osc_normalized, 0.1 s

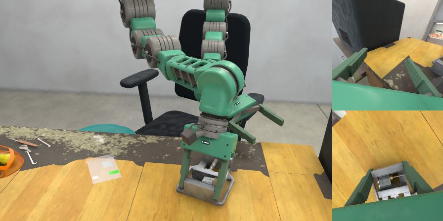R 658 -571 23, 13 -35 -93, -94 -34 0, 72. L 636 -279 55, 98 -11 -15, -14 -97 -19, 104. Base. Camera 1013 -985 496, -67 59 -45, 66 75 0

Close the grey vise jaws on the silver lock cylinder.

[0.000, 0.000, 0.000, 0.000, 0.000, 0.000, -0.18, -0.086, -0.035, -0.015, 0.000, 0.000, 0.000, -1.00, 0.000, 0.000, 0.000]
